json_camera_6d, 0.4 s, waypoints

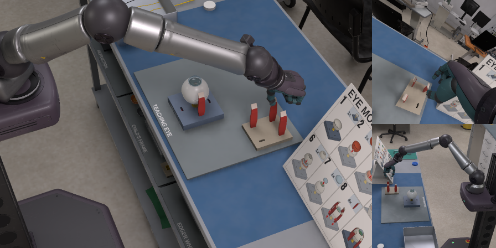R 249 -64 1585, -5 56 83, 93 -27 24, 20, tips 15 22 124, 15 71 126, 6 43 74, -10 40 66, -21 39 59. Base. Camera 1295, -1 -66 -75
{"arm": {"position": [0.249, -0.064, 1.585], "rotation": [-0.354, -0.786, 0.507, 0.934, -0.268, 0.236], "gripper": 0.020, "thumb": [0.015, 0.022, 0.124], "index": [0.015, 0.071, 0.126], "middle": [0.006, 0.043, 0.074], "ring": [-0.010, 0.040, 0.066], "little": [-0.021, 0.039, 0.059]}, "base": [0.000, 0.000, 0.000]}

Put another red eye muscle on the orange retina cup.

{"arm": {"position": [0.263, 0.001, 1.649], "rotation": [-0.360, -0.779, 0.514, 0.932, -0.272, 0.240], "gripper": 0.020, "thumb": [0.015, 0.022, 0.124], "index": [0.015, 0.071, 0.126], "middle": [0.006, 0.043, 0.074], "ring": [-0.010, 0.040, 0.065], "little": [-0.021, 0.039, 0.060]}, "base": [0.000, 0.000, 0.000]}
